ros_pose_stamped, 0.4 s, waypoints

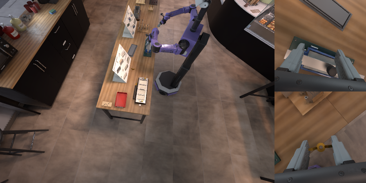R 543 -342 170, 47 -7 -88, -15 -99 0, 49. L 542 117 188, 42 12 -90, 53 -84 14, 68. Base. Camera 82 1353 1367, 17 -38 -91, -88 -47 4
right_pose: {position: {x: 0.5430, y: -0.3417, z: 0.1703}, orientation: {x: 0.967, y: -0.072, z: 0.245, w: 0.019}}
right_gripper: {position: 0.0490}
left_pose: {position: {x: 0.5424, y: 0.1174, z: 0.1879}, orientation: {x: 0.932, y: 0.283, z: 0.226, w: 0.004}}
left_gripper: {position: 0.0682}
base: {forward: 0.0000, left: 0.0000, turn_left: 0.000}

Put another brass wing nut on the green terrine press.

right_pose: {position: {x: 0.5430, y: -0.3419, z: 0.1704}, orientation: {x: 0.966, y: -0.072, z: 0.246, w: 0.019}}
right_gripper: {position: 0.0390}
left_pose: {position: {x: 0.5889, y: 0.2515, z: 0.1700}, orientation: {x: 0.828, y: 0.513, z: 0.227, w: -0.008}}
